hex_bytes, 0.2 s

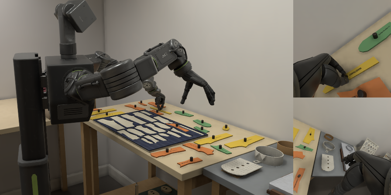R 175 310 1191, 0 100 0, 100 0 1, 81, tips 13 -10 103, 18 89 104, 3 90 105, -11 90 102, -24 88 86. L 79 563 2012, 0 100 0, -67 0 -74, 2, tips 12 -29 105, 13 -50 106, 5 -37 61, -8 -33 55, -18 -33 49. Base. Camera 1432, 0 24 97, 100 0 0

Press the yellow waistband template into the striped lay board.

80080080080080080000080080080080080080080080080080080080080080080081380B73A800800800FFF800800800800800800800800800800800800800800800800800800
